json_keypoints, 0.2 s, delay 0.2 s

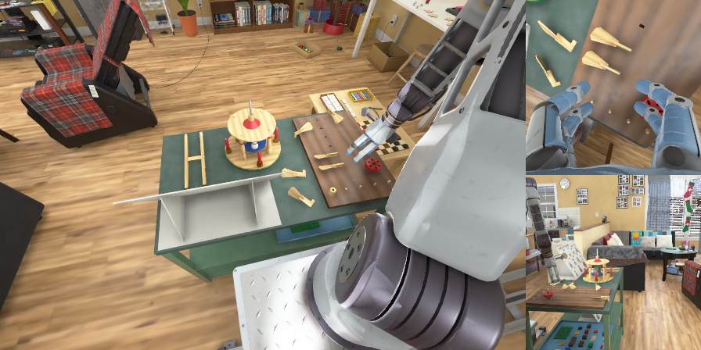R 634 -273 133, 9 24 -97, 43 -88 -18, 65, tips 18 -41 147, 18 41 147, -18 41 147, -18 -40 147. Base. Camera 230 174 703, 55 -13 -82, -22 -98 0
{"arm": {"points": [623.2, -301.8, 249.2, 615.5, -235.8, 140.6, 652.5, -311.2, 125.6], "thumb": [18.4, -40.7, 146.6], "index": [18.4, 40.7, 146.8], "middle": [-18.4, 40.5, 146.6], "ring": [-18.4, -40.4, 146.8]}, "base": [0.0, 0.0, 0.000]}

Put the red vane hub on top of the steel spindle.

{"arm": {"points": [619.3, -348.4, 235.0, 583.5, -320.0, 116.0, 658.7, -361.3, 114.5], "thumb": [18.4, -40.8, 146.6], "index": [18.4, 41.0, 146.8], "ring": [-18.4, -41.4, 146.8]}, "base": [0.0, -0.1, 0.000]}
